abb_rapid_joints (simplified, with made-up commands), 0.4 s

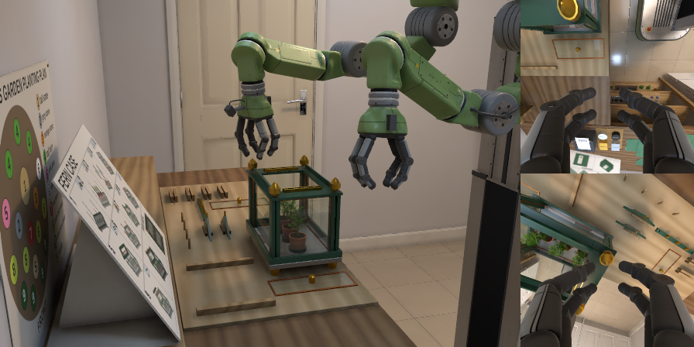R joints -14 46 44 12 127 136 -156, 639 -62 246, -8 -5 -100, 48 -88 0, 32, tips 18 -24 146, 18 25 147, -18 24 147, -18 -24 147. L joints 8 -26 93 55 59 -158 54, 472 288 252, 7 16 -98, -100 5 -6, 32, tips 18 24 147, 18 -24 147, -18 -24 146, -18 24 146. Torso joints 847. Base. Camera 942 1194 550, -23 -93 -27, -97 24 -1
T_ROB_R: MoveAbsJ [-14.2,45.6,44.3,11.6,127.4,135.9,-155.8], v10, fine, tool0;
T_ROB_R: g_MoveTo 32.5;
T_ROB_R: Set_thumb [18.4,-23.9,146.4];
T_ROB_R: Set_index [18.4,24.5,146.9];
T_ROB_R: Set_middle [-18.4,24.4,146.5];
T_ROB_R: Set_ring [-18.4,-24.4,146.5];
T_ROB_L: MoveAbsJ [7.6,-25.9,92.7,55.5,59.0,-157.7,53.6], v10, fine, tool0;
T_ROB_L: g_MoveTo 32.4;
T_ROB_L: Set_thumb [18.5,24.2,146.6];
T_ROB_L: Set_index [18.4,-24.2,146.7];
T_ROB_L: Set_middle [-18.4,-23.9,146.3];
T_ROB_L: Set_ring [-18.4,23.9,146.2];
Set_torso [847.5];
Set_base [0.0,0.0,0.0];

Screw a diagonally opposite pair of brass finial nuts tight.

T_ROB_R: MoveAbsJ [-14.4,45.7,41.4,13.5,129.3,133.4,-154.2], v40, fine, tool0;
T_ROB_R: g_MoveTo 32.7;
T_ROB_R: Set_index [18.4,24.6,147.0];
T_ROB_R: Set_middle [-18.4,24.3,146.6];
T_ROB_R: Set_ring [-18.4,-25.3,146.9];
T_ROB_L: MoveAbsJ [-2.0,-13.6,94.8,35.1,64.4,-159.6,94.5], v300, fine, tool0;
T_ROB_L: Set_index [18.4,-24.1,146.8];
T_ROB_L: Set_middle [-18.4,-24.0,147.1];
T_ROB_L: Set_ring [-18.4,23.3,146.1];
Set_base [0.1,-0.2,0.0];
